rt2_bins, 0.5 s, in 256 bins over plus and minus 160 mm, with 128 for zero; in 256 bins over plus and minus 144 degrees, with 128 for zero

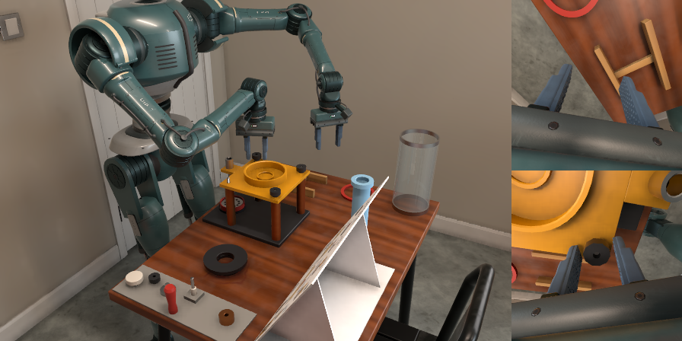R 329 65 173, 0 0 -100, -92 -38 0, 39. L 469 280 152, 0 1 -100, -66 -75 -1, 58. Base. Camera 1029 -1023 818, -48 74 -47, 85 53 -4

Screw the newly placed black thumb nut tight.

0 128 129 128 128 128 173 164 128 128 128 128 128 128 120 128 128 128
